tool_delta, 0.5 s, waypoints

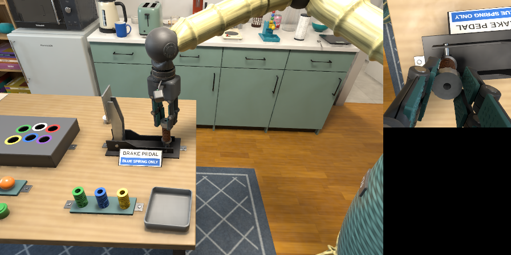R -66 433 609, 0 100 1, -92 0 38, 31. Camera 1402, 2 60 80, 100 -3 0

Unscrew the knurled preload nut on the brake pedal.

R500503499500500381491
